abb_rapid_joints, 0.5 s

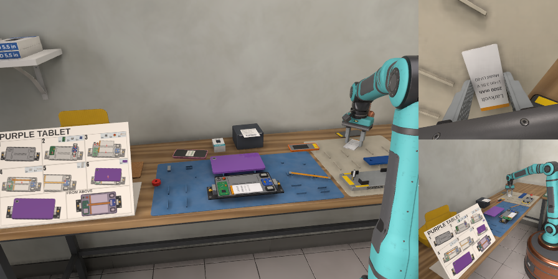R joints 24 9 105 0 66 30, 663 -266 14, 0 0 -100, 81 59 0, 47. Base. Camera -385 520 614, 89 -13 -43, -16 -99 -5
MoveAbsJ [23.9,8.8,104.8,0.2,66.3,30.0], vmax, fine, tool0;
g_MoveTo 47.3;
Set_base [0.0,0.0,0.0];

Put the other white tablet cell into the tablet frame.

MoveAbsJ [23.8,7.9,103.4,0.3,68.4,29.4], vmax, fine, tool0;
g_MoveTo 43.3;
Set_base [-0.1,0.1,0.0];
